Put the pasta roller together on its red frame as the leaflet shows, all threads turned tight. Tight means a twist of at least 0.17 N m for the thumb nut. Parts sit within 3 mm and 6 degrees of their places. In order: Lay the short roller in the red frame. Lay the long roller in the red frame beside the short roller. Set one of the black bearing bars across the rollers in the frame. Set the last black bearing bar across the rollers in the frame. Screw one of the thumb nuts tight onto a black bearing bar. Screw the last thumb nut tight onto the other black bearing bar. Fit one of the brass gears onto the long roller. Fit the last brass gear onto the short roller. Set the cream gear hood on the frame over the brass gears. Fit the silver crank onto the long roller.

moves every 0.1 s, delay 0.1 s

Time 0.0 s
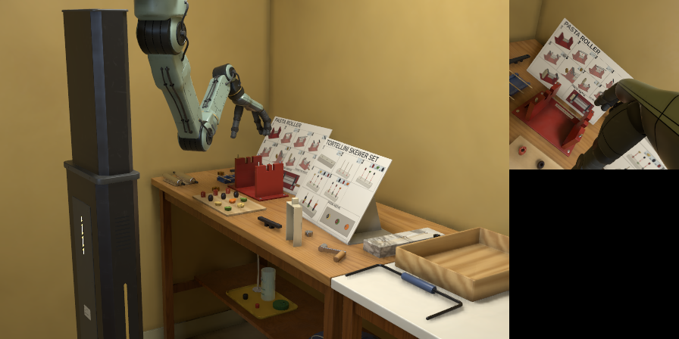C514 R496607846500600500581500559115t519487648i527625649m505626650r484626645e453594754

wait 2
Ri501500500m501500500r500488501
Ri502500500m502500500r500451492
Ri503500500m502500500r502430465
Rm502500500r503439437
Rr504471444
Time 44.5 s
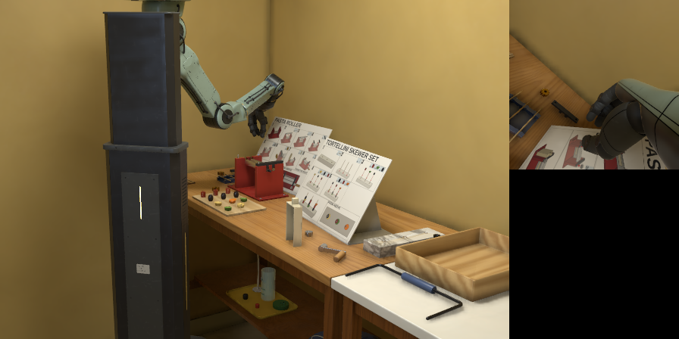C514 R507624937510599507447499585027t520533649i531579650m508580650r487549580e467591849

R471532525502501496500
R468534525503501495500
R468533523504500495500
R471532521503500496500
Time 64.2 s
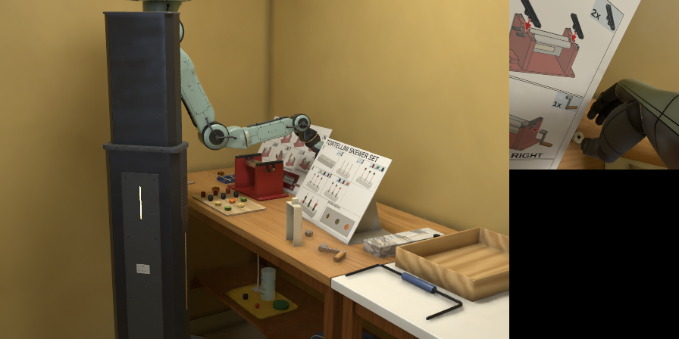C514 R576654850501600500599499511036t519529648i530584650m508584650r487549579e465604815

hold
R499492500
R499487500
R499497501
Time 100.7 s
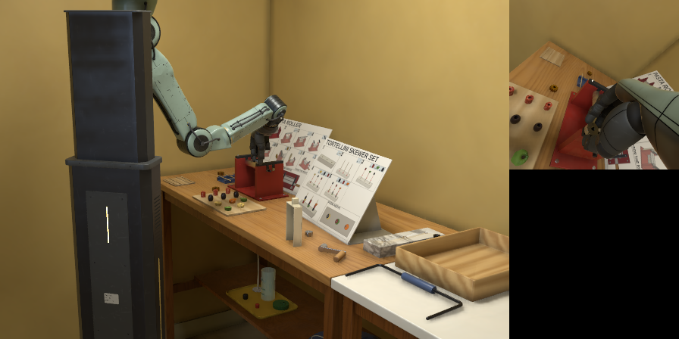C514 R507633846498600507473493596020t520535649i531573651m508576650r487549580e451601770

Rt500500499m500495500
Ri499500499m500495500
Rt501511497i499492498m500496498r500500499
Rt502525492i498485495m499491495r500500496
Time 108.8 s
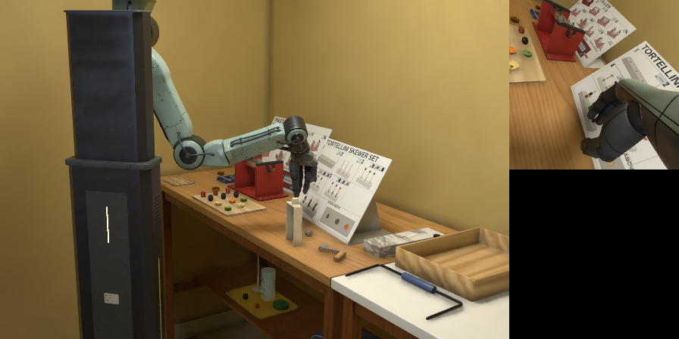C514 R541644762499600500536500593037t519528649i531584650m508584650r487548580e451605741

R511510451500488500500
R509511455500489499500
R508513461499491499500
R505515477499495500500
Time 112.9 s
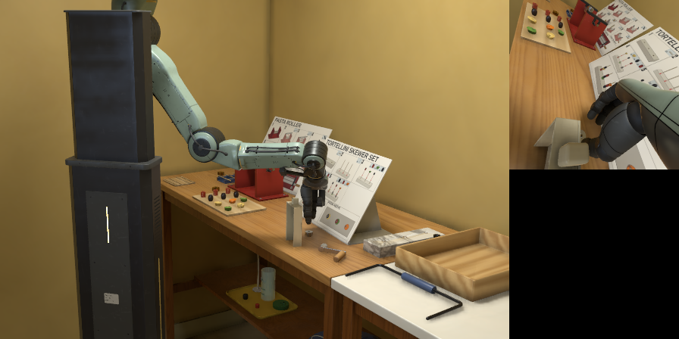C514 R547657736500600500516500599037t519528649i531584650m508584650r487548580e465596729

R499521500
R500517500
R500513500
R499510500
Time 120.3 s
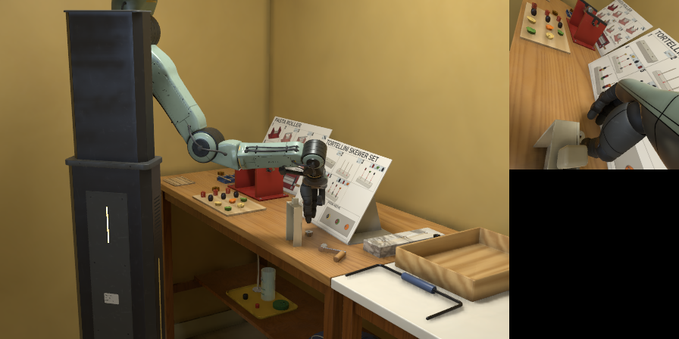C514 R547655736500600500515500599037t519528649i531584650m508584650r487548580e465596729

hold
R500493500500501500500
R500488500
R500497500
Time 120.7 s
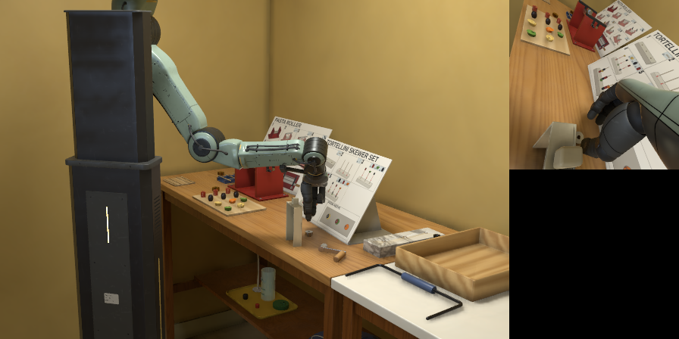C514 R547653736500600500515500599037t519528649i531584650m508584650r487548580e465596729

R500509500
R500509500
hold
hold
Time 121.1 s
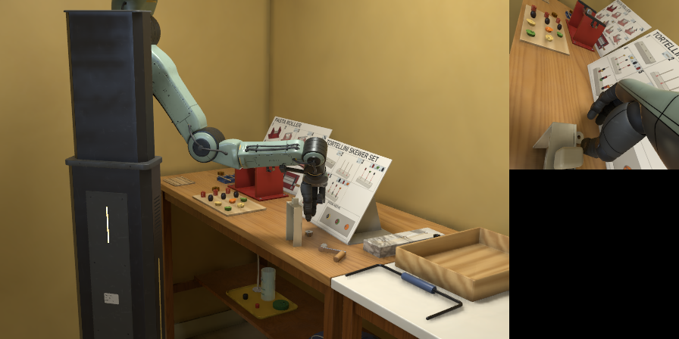C514 R547654736500600500516500599037t519528649i531584650m508584650r487548580e465596729

hold
R500506500
R500514500
R500520499499500500500
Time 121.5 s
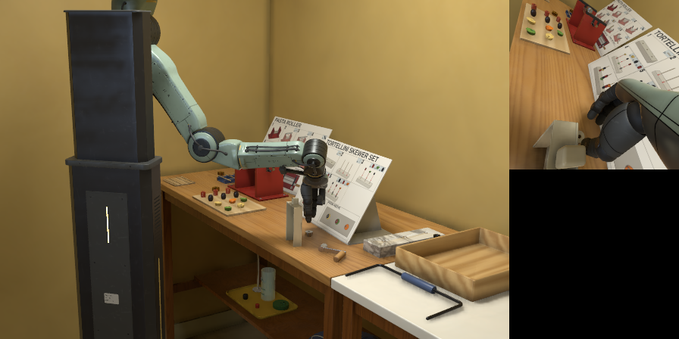C514 R547656736500600500516500599037t519528649i531584650m508584650r487548580e465596729

R500523499
R499521500
R499517500
R500513500
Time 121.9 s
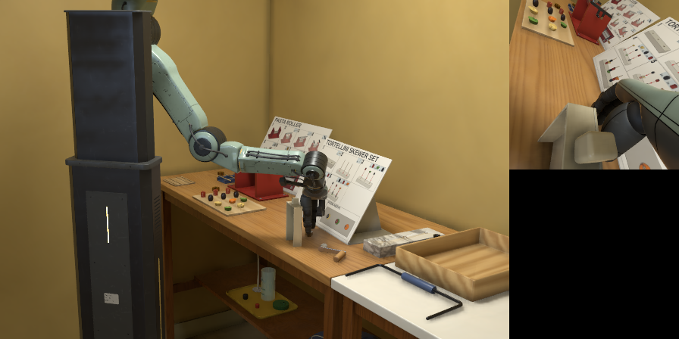C514 R547666736500600499516501599037t519528649i531584650m508584650r487548580e465596729

R500509500
R500505500
hold
hold
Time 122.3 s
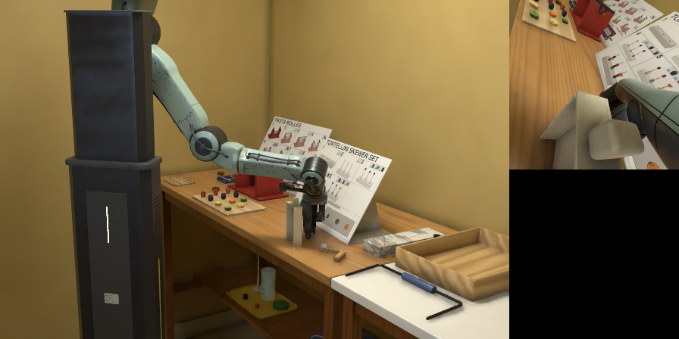C514 R547669736500600499516501599037t519528649i531584650m508584650r487548580e466595728

R499492501
R499483501
R500474501501500500500
R500470500
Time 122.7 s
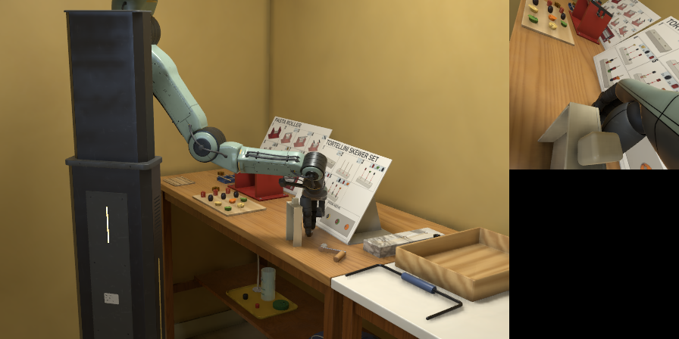C514 R547664736500600499516501599037t519528649i531584650m508584650r487548580e465596729

R500475500
R500483500
R500491500
hold
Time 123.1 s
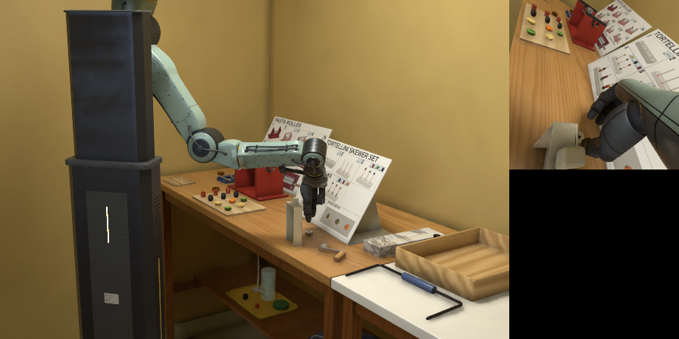C514 R547654736500600500516500599037t519528649i531584650m508584650r487548580e464597729

hold
R500493500
R500488499
R500498499
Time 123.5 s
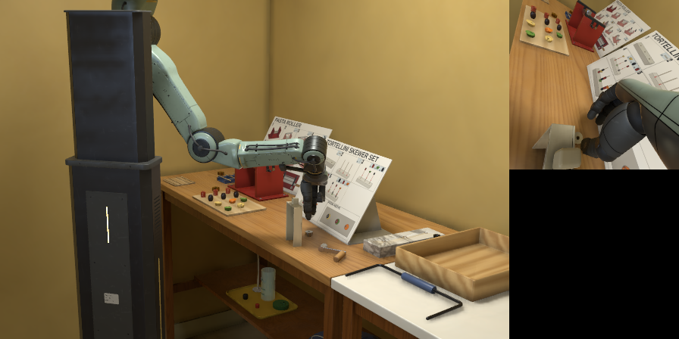C514 R547652736500600500516500599037t519528649i531584650m508584650r487548580e464597729

R500509500
R500509500
hold
hold
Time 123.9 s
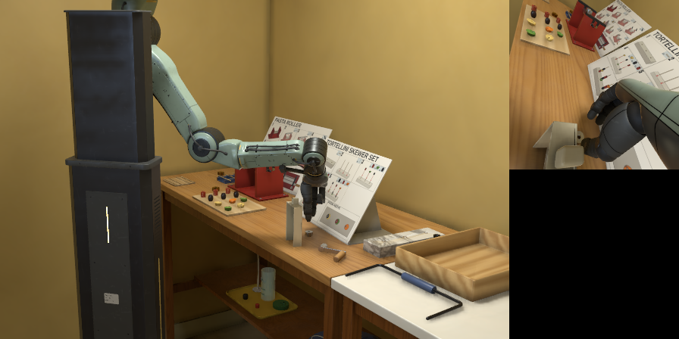C514 R547654736500600500516500599037t519528649i531584650m508584650r487548580e465596729

hold
R500506500
R500513501
R500520501
R500524500
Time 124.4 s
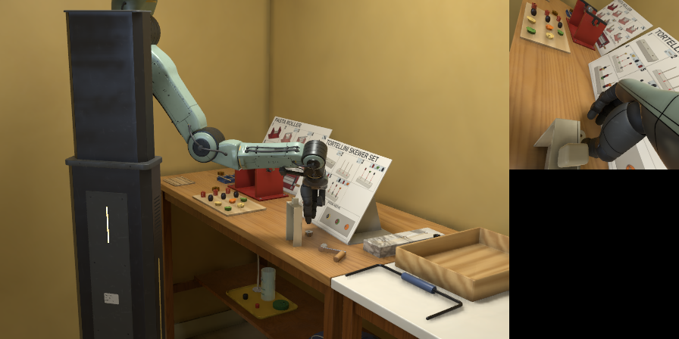C514 R547657736500600500516500599037t519528649i531584650m508584650r487548580e465596729

R500521500
R500516500
R499513500
R499510500
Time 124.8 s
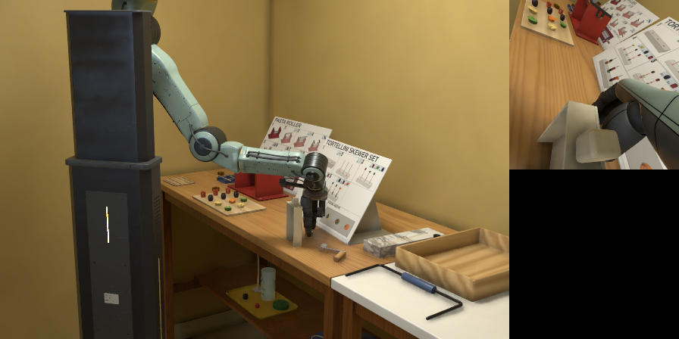C514 R547666736500600500516500599037t519528649i531584650m508584650r487548580e466596728

R500505500
hold
hold
Rt500502500i500498500m500498500
Rt500506500i500495500m500495500
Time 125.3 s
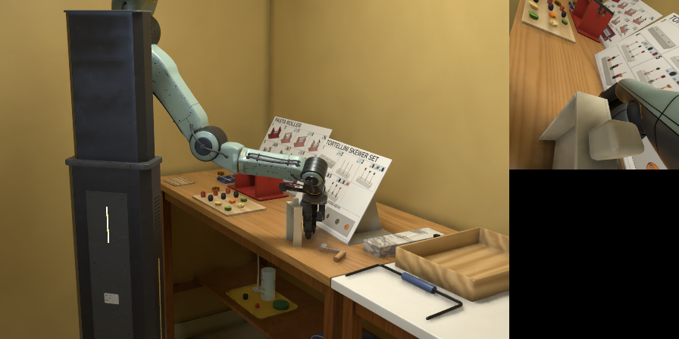C514 R547669736500600500516500599036t519528649i531584650m508584650r487548580e466595728

Ri500495500
Rt500505500i500495500m500495500
Rt500505500i500495500m500495500
Rt500505500i500495500m500495500
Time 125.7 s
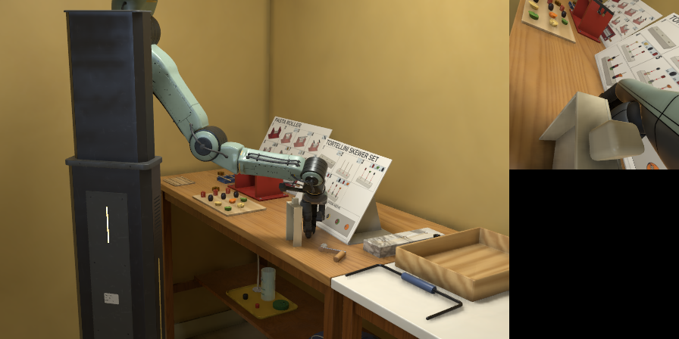C514 R547669736500600500516500599026t520534649i531579650m508579650r487548580e466595728

Rt500505500i500495500m500495500
Rt500501500i500494500m500495500
Rt500502499i500499499m500499499
Rt501517495i499493497m500494497r500500498
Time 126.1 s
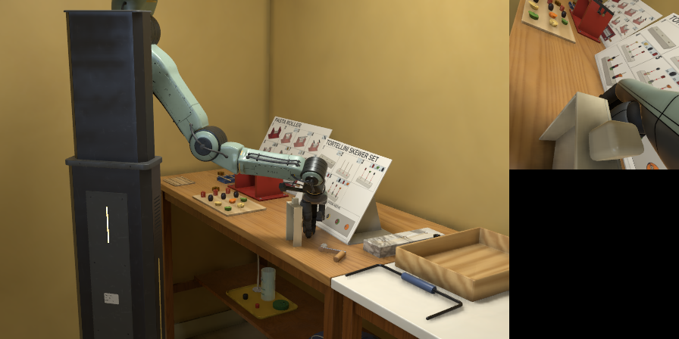C514 R547669736500600500516500599018t519536649i531573651m508573650r487548580e466595728

Rt503532488i498487495m500488494r500500496
Rt505540482i497481493m499483492
R500498500t504537483m499482491r500500496
R500492500i496480492m499481491r500500497
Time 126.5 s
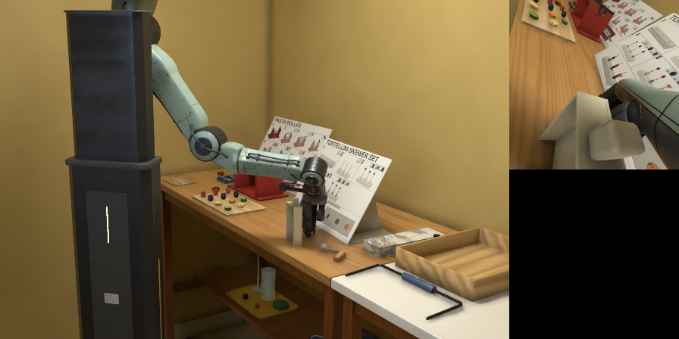C514 R547669736500600500516500599012t521542648i532573650m507573649r487548576e466595728

R499484501500499500500r500500497
R496475509r500501497
R493469519499498500500
R488472531499497500500r500501497
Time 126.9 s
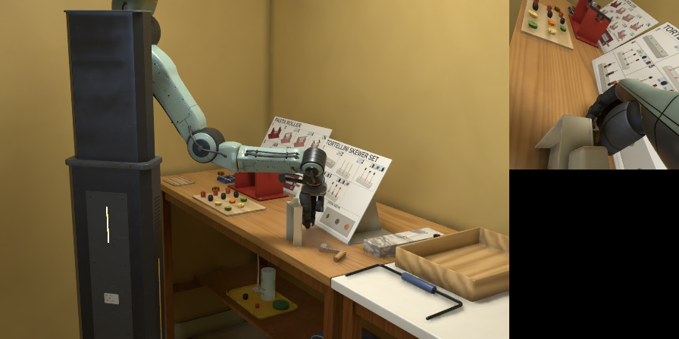C514 R546662737500600500515500599012t521542648i532573650m507573649r487548573e464597729

R484478541500496501500
R483483546500495501500t503534484r500501497
R483485548499495501500
R483486547500495501500
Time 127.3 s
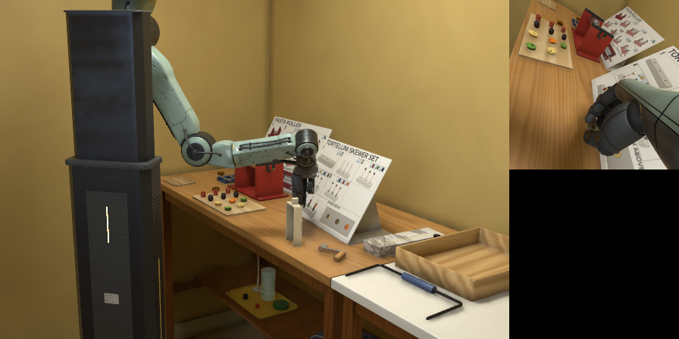C514 R540652754500600499509501600012t521542648i532573650m507573649r487550569e458601737

R483486546500495501500r500502499
R482486546500495500500
R482486546500495500500
R482485546501494501500
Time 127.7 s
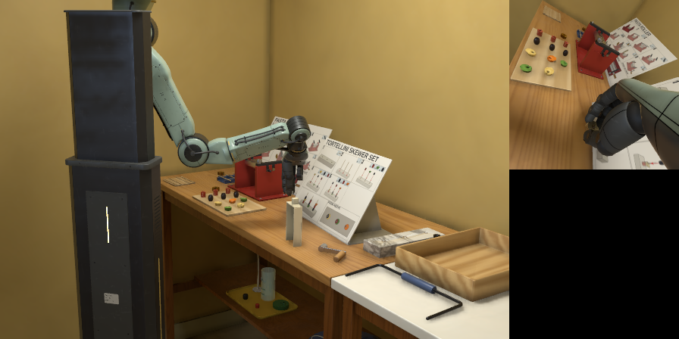C514 R532645777500600497500503600012t521542648i532573650m507573649r487552567e453604745

R482483545501494501500
R482482544501494500500
R481481544501494500500
R480480543501493500500
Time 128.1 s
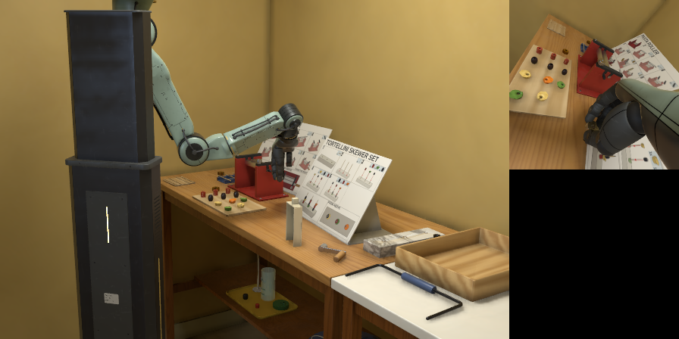C514 R524637798500600497491503600012t521542648i532573650m507573649r487552567e451605752

R480479543501493500500
R481480543501493501500t502534485
R480482543501492501500
R480483543501492500500
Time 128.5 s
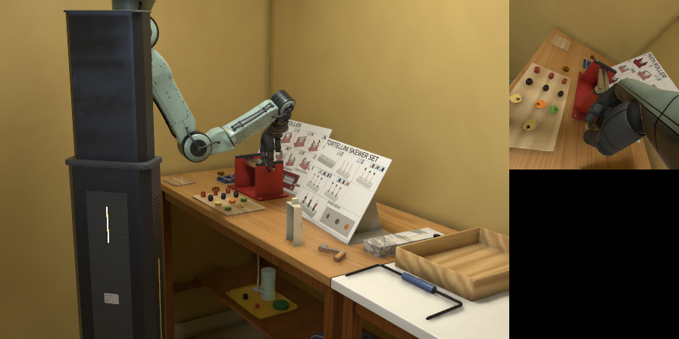C514 R515628817500600497480503598012t521542648i532573650m507573649r487552567e452603760

R479483544502493500500
R478486544502493500500
R478490545501492500500
R479494546501493501500
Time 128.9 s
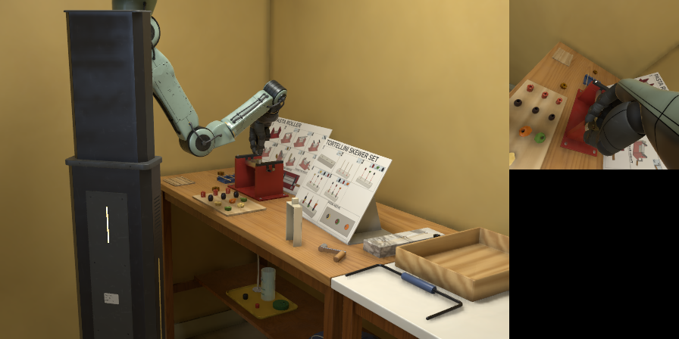C514 R506621837501600498468502595012t521542648i532573650m507573649r487552567e453601769

R479496546501493501500
R478499546501493500500
R478501546501494500500
R478503546501494501500
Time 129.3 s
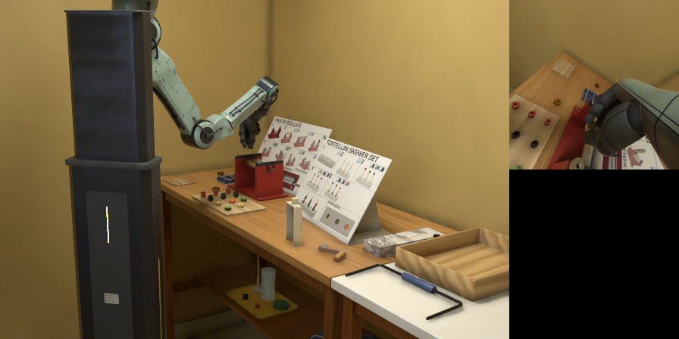C514 R496620858501600498458502591012t521542648i532573650m507573649r487552567e454597780

R479504545502494500500
R481507542502495500500
R484510535501495500500
R491513521
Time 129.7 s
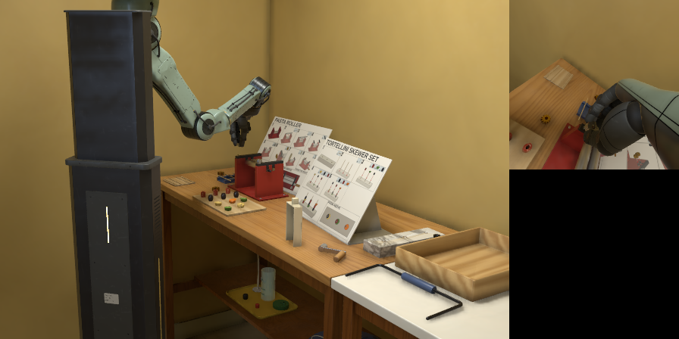C514 R487623878500600499450501587012t521542648i532573650m507573649r487552567e453591792

R497514508
R500509500
hold
R501500499
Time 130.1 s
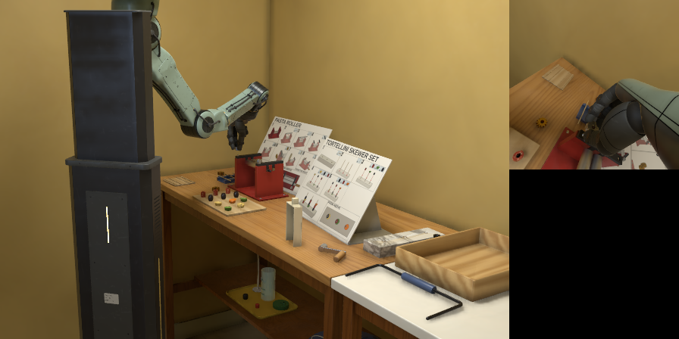C514 R485627882500600499449501586012t521542648i532573650m507573649r487552567e452590794

Rt501534485i496479492
R500501500
R501504499501500501500
R502507498
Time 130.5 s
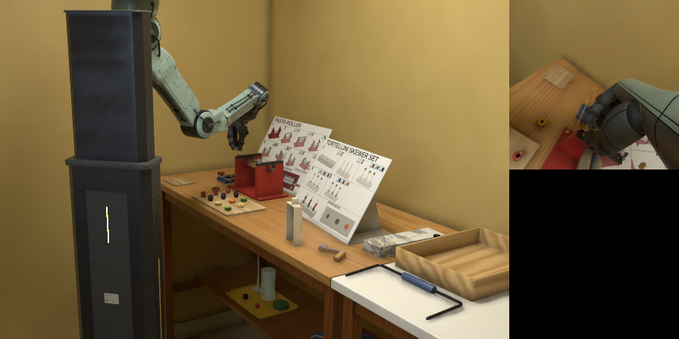C514 R486628882500600500449500586011t519542648i533571649m507573649r487552567e452590794

R502509498501500500500
R501510499
R500509500
R500506500
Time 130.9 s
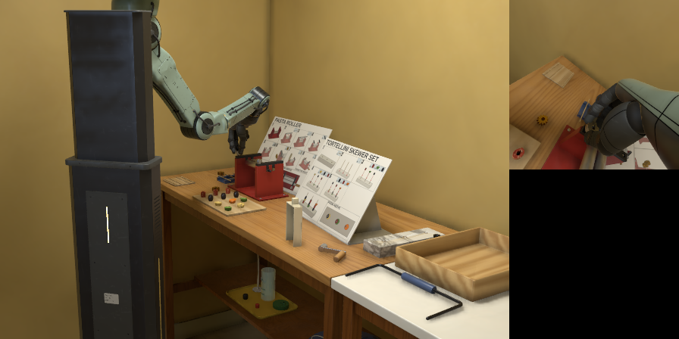C514 R486632881500600501449499586011t519542648i533571649m507573649r487552567e452591793

hold
hold
R500504500500505500500t505535485
R500504500500510500500
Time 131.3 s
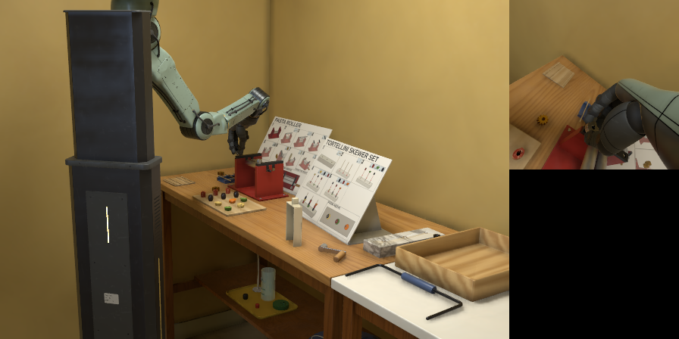C514 R486632881500600502450498586011t518542648i533571649m507573649r487552567e452591793

R500504500499518500500
R500504500499526500500
R499504500500529500500
R499504500500530500500
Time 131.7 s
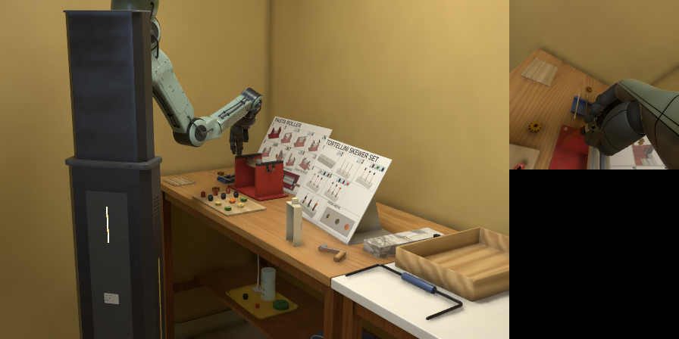C514 R486632881500600502479498598011t519542648i533571649m507573649r487552567e446596788

R499504500500531500500
R499504500500532500500
R499504500499531500500
R499504500499531500500
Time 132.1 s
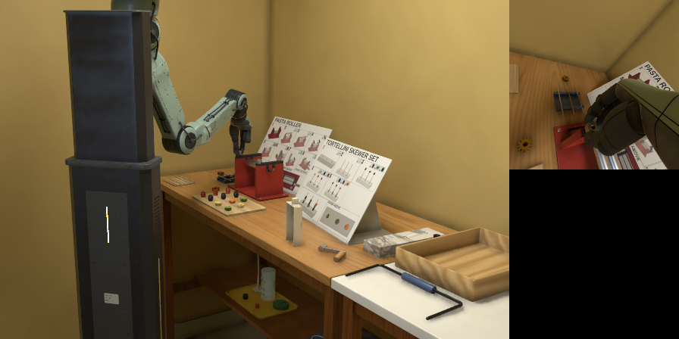C514 R486632881501600502525498597011t519542648i533571649m507573649r487552567e437602782

R499504499500531500500t506535484i494481491
R499504499500531500500
R499504500499531500500
R499504500499531500500
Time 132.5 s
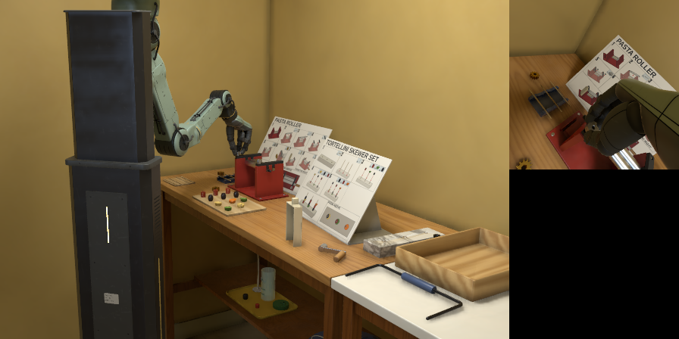C514 R485632881501600502566498575012t520542648i531572649m507572649r487552567e431604782

R499504499499531500500
R499504499499531500500
R499504500499531500500
R499504500499531500500
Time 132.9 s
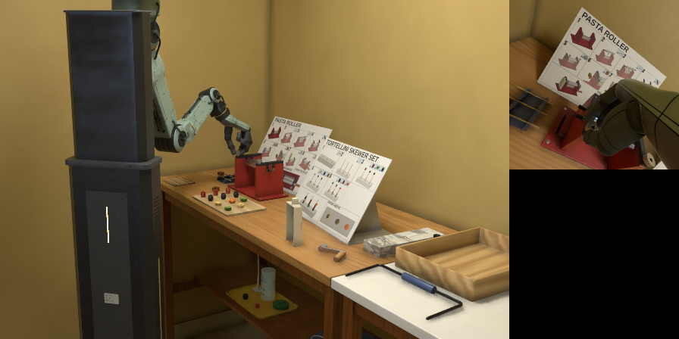C514 R485632881502600501591498542011t521542648i531573649m507572649r487552567e428602788

R499504500499527500500
R499504500499523500500
R499504499499516501500t502534485i496478491m500483492
R499504499499510501500
